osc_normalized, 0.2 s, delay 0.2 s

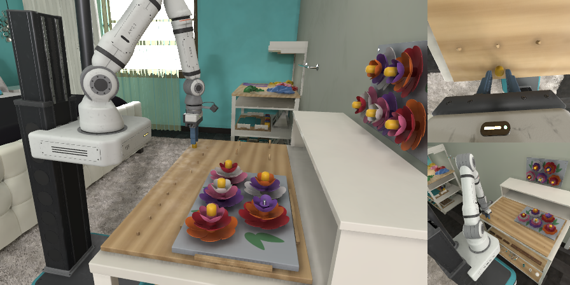R 391 209 805, -1 1 -100, -3 -100 -1, 29. Base. Camera 647 -823 1148, -16 94 -32, 99 17 1

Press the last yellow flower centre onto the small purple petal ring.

[-0.002, -0.003, -0.002, 0.000, 0.000, 0.000, 0.47, 0.000, 0.000, 0.000]
